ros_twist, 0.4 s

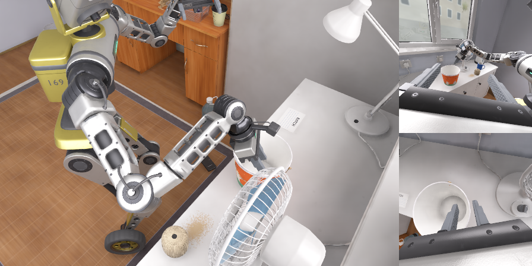R 506 -372 193, 48 -16 -87, -30 -95 1, 33. L 395 118 393, 7 -99 -7, -99 -6 -11, 110. Camera 274 -846 858, 8 67 -74, 99 -12 0

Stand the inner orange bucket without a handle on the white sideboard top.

right_twist: {linear: {x: 0.004, y: 0.001, z: -0.008}, angular: {x: 0.02, y: 0.02, z: -0.01}}
right_gripper: {position: 0.033}
left_twist: {linear: {x: 0.000, y: 0.000, z: 0.000}, angular: {x: 0.00, y: 0.00, z: 0.00}}
left_gripper: {position: 0.110}
